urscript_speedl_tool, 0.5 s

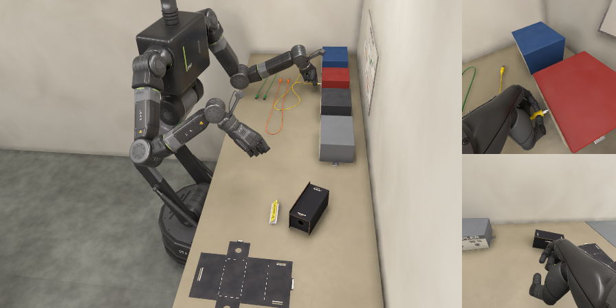R 33 938 1184, 30 91 30, 71 0 -70, 12, tips 17 28 106, 18 66 107, 6 44 74, -10 40 66, -22 39 60. L 349 1089 1857, 31 91 -28, -23 -21 -95, 0, tips 17 -37 106, 18 -58 108, 6 -45 63, -10 -43 56, -22 -42 51. Base. Camera 1112, -4 63 78, 100 7 0

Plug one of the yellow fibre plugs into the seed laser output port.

speedl(in_tool([0.001, -0.001, 0.000, 0.00, 0.00, 0.00]), a=5) # right
rq_move(224) # right
set_thumb([0.000, 0.000, 0.000]) # right
set_index([0.000, 0.000, 0.000]) # right
set_middle([0.000, 0.000, 0.000]) # right
set_ring([0.000, 0.000, 0.000]) # right
set_little([0.000, 0.000, 0.000]) # right
speedl(in_tool([0.006, 0.003, -0.001, 0.00, 0.00, 0.00]), a=5) # left
rq_move(253) # left
set_thumb([0.000, 0.000, 0.000]) # left
set_index([0.000, 0.000, 0.000]) # left
set_middle([0.000, 0.000, 0.000]) # left
set_ring([0.000, 0.000, 0.000]) # left
set_little([0.000, 0.000, 0.000]) # left
set_base([0.000, 0.000, 0.000])
